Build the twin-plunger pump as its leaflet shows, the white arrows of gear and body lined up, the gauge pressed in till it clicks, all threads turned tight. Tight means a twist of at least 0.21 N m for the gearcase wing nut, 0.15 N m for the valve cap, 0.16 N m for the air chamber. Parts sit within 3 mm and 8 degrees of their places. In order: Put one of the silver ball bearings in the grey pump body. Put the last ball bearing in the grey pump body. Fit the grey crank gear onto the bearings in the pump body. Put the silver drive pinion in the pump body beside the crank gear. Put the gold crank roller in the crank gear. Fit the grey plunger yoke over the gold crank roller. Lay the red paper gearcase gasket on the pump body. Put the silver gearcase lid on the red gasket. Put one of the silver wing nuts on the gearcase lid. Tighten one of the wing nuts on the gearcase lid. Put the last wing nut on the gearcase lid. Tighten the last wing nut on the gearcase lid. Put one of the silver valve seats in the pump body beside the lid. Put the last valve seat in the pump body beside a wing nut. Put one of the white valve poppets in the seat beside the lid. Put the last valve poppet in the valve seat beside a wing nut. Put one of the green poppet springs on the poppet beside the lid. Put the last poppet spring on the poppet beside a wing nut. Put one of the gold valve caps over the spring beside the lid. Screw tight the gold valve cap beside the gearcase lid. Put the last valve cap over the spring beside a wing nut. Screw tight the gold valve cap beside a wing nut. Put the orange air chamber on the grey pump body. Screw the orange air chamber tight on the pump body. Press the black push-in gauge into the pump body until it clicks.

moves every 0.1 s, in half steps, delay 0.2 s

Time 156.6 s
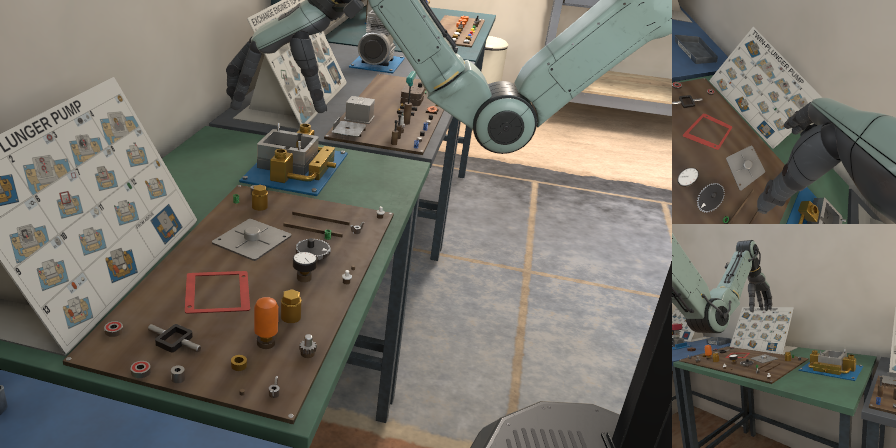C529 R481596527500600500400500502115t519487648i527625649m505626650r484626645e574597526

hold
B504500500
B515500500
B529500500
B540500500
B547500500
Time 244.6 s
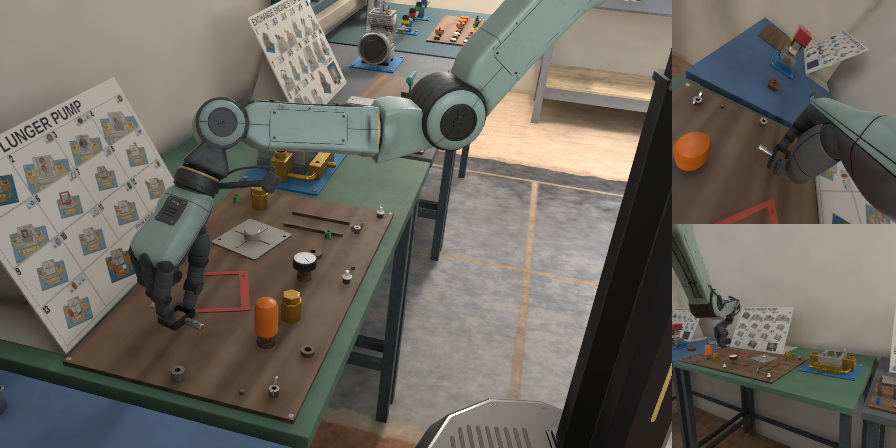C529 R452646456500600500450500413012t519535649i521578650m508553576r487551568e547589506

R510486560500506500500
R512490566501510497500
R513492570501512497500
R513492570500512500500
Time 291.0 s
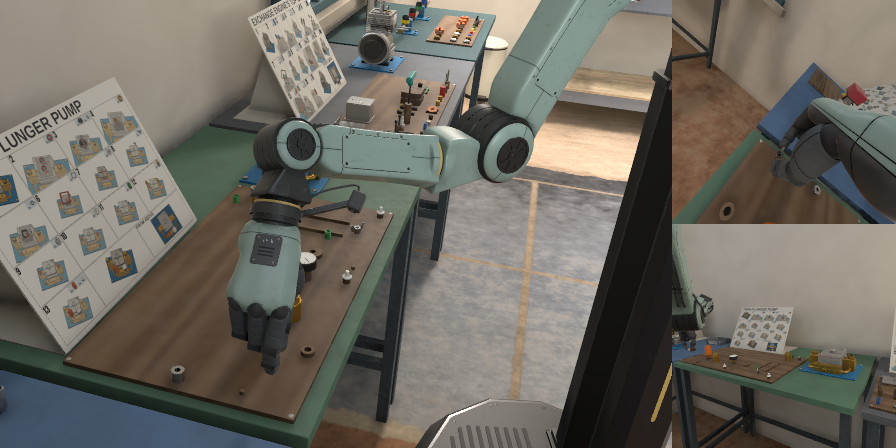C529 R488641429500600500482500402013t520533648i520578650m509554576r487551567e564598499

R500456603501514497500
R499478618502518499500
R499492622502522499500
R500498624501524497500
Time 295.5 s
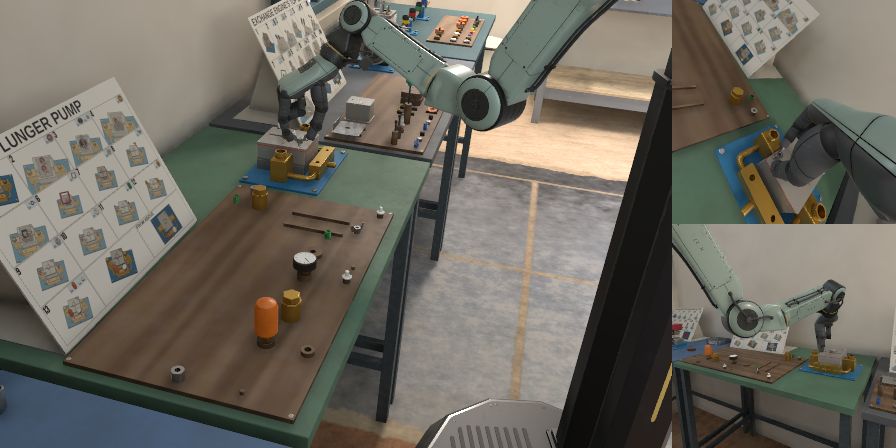C529 R488639602500600500403500476013t520534648i520578650m509554576r487551567e575599554

hold
R500500500
hold
hold
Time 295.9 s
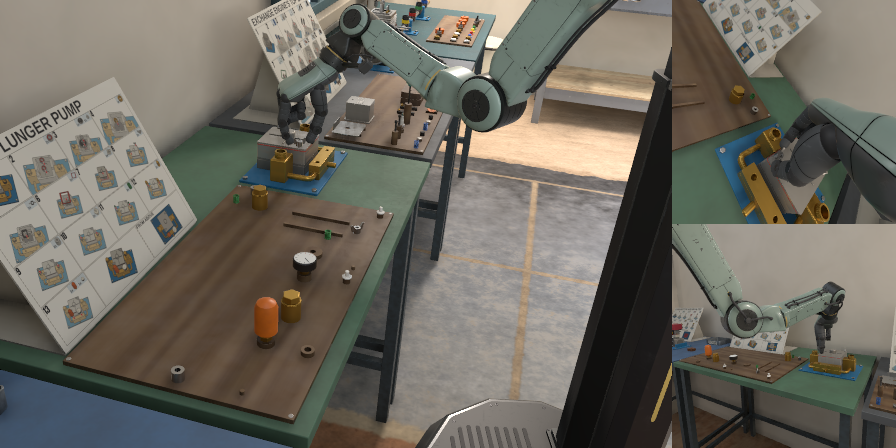C529 R488640601500600500403500476013t520534648i520578650m509554576r487551567e575599553

Rt501505499i501494499
Rt499500500i500499500
Rt500499500i500501500
hold
Rt500499500i500501500
Rt500499500
Rt500496500i499504500
hold
Rm500499502r500499502
Rm500499506r500498506
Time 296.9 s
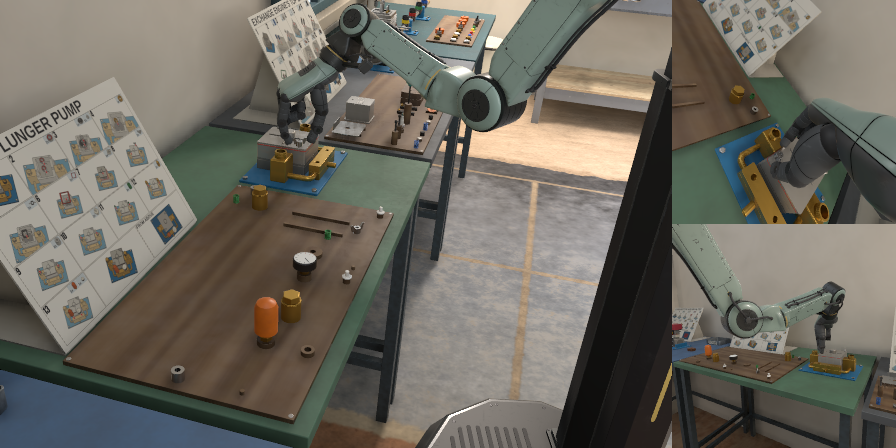C529 R488640601500600500403500476019t519530648i520583650m509554576r487551567e575599553

Rm500500507r500497508
Rt500499500m499500507r500498508
R504500494m499500503r500499506
R511498485m500500503r500500504
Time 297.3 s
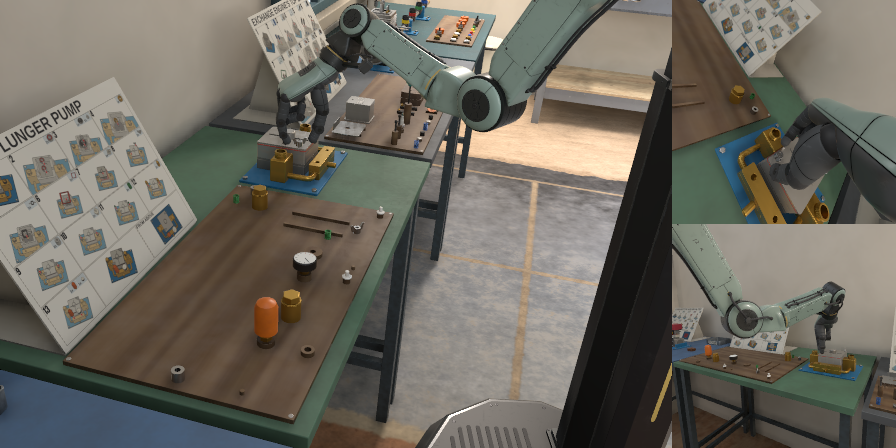C529 R488640601500600500403500476021t519528648i520585650m509553582r487549574e575599553

R520498484m500500503
R526498495r500500502
R517500506m500500503r500500501
R497500516
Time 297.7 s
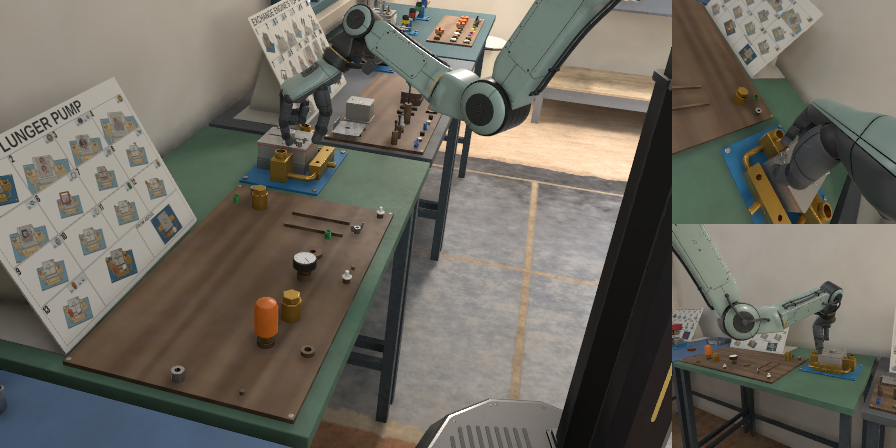C529 R491640599500600500403500476022t519528648i520585650m508553586r487548579e578601551

R489500523500500500500m500500502
R493500528
R502500529
R512500527
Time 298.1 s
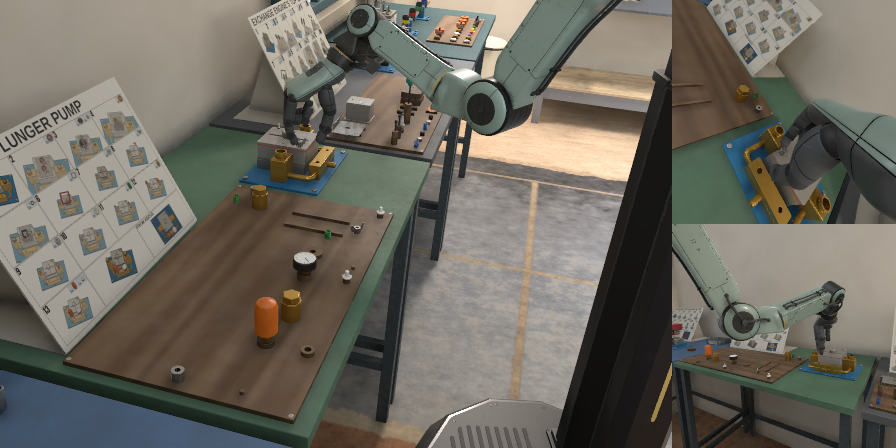C529 R491640602500600500403500476022t519528648i520585650m508553589r487548580e576600554

R520500520i500499499
R527500509i500497499
R529500498
R527500486i500494499
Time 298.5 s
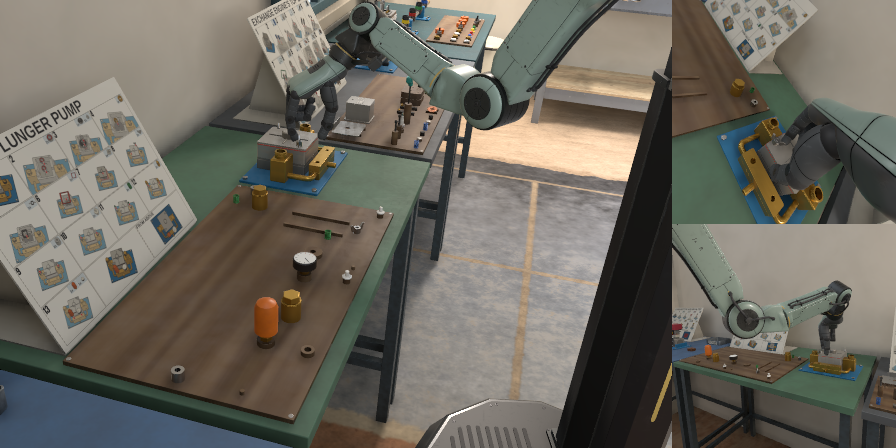C529 R493640607500600500403500476023t519528648i519588651m508553589r487548580e577599555

R519500478
R510502470i500493499
R497502469i500495499
R487502471
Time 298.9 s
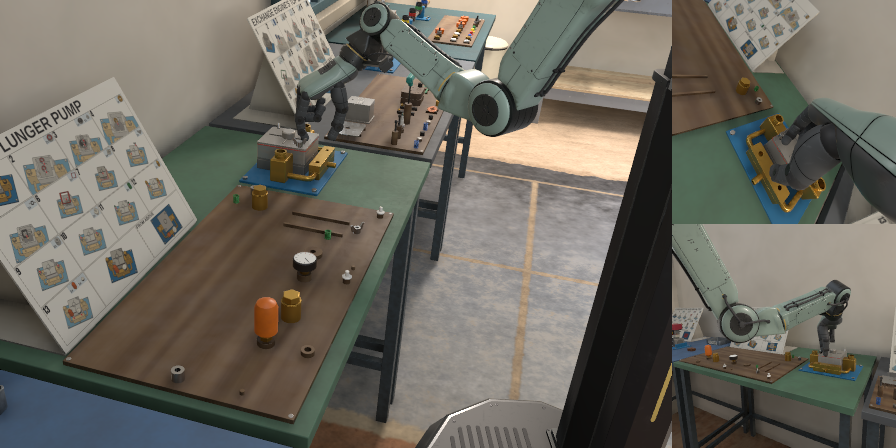C529 R499640604500600500403500477022t519528648i520585650m508553589r487548580e581602551

R478502481
R473502491i499503501
R473502502i499505501
R474500512i498507502
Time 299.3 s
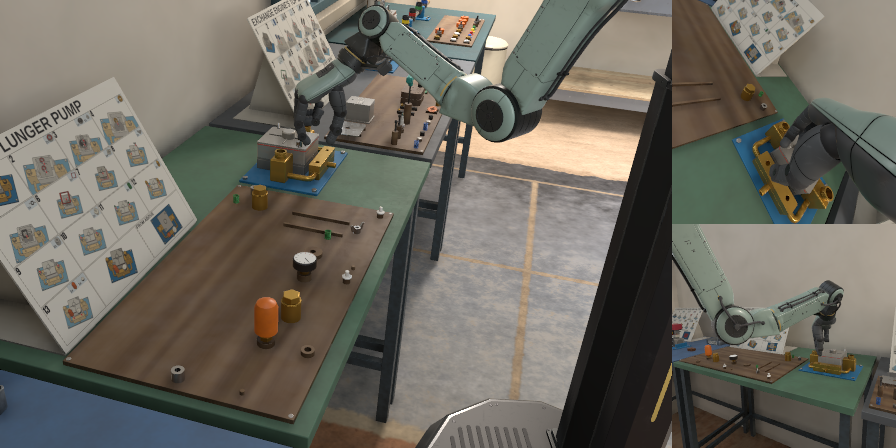C529 R496640600500600500403500477019t519528648i521579648m508553589r487548580e580602550

R482500520i498508502
R489500528i498509502
R499502532
R509502531i499504500
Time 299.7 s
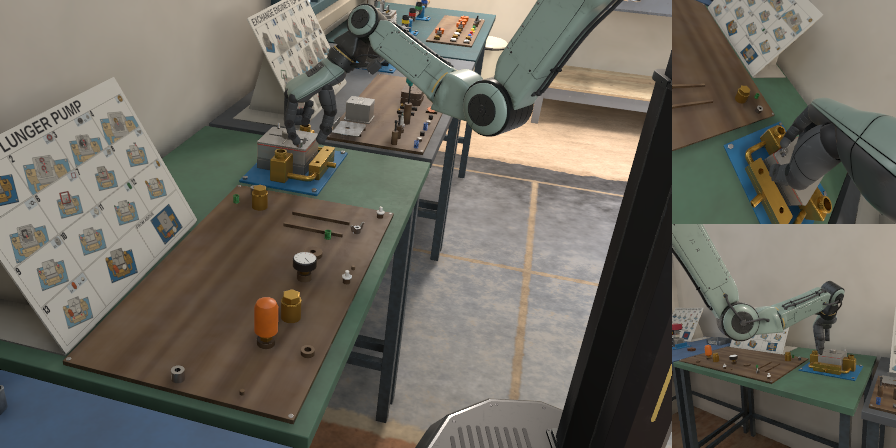C529 R492640601500600500403500476020t519528648i520581650m508553589r487548580e577600552

R519500523
R526500512i499498499
R528500500i500495499
R526500490i500493499
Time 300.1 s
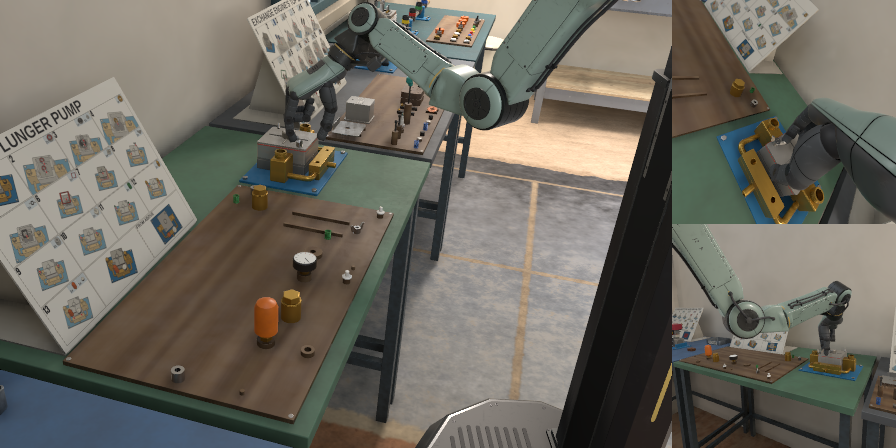C529 R494640607500600500403500476025t519528648i519592651m508553589r487548580e577599555

R521500481i501492499
R515500471i501492499
R504502464i501491499
R492502467
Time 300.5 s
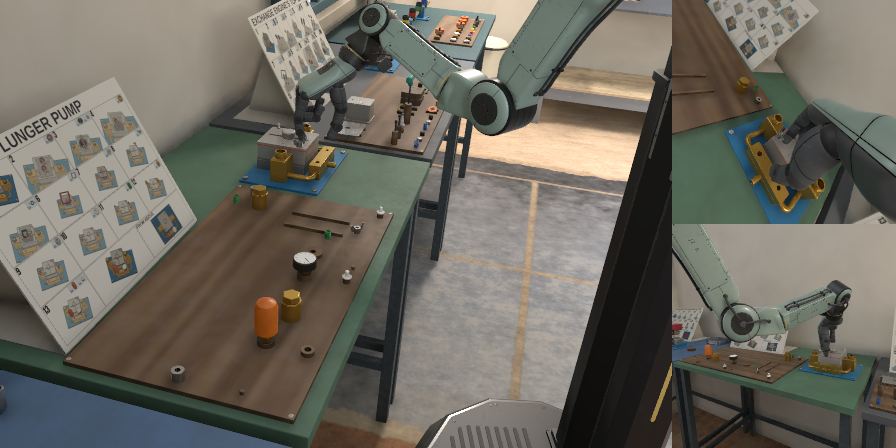C529 R498640606500600501403500477025t519527648i519590650m508553589r487548580e580601553

R478502476
R472502487
R472502500i499504501
R476502509i498506501
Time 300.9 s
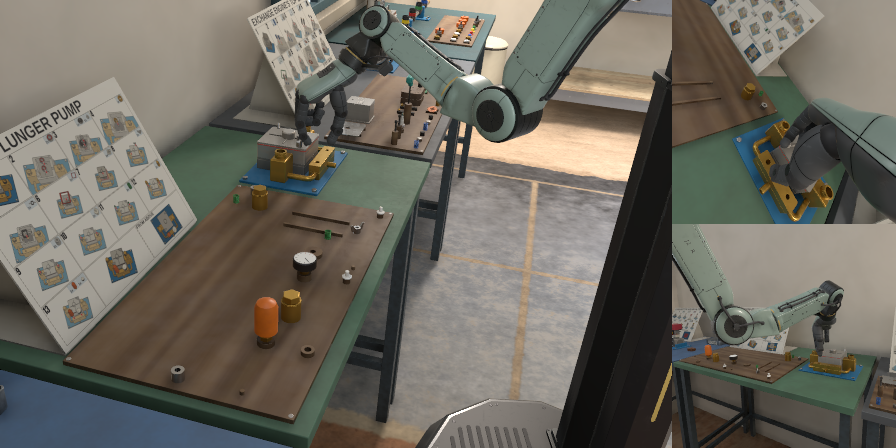C529 R496640599500600500403500477019t519527648i521578649m508553589r487548580e580602550

R480500516i498508501
R486500526i498510502
R496502534i498509501
R506502534i498508501
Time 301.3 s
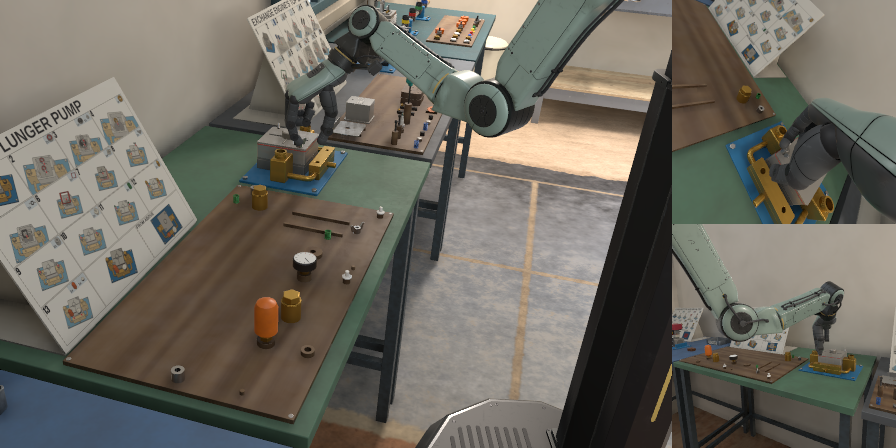C529 R491640601500600500403500476020t519528648i520580649m508553589r487548580e577600553

R516500526
R525500514i499500500
R529500502i500496500
R527500492i500494500
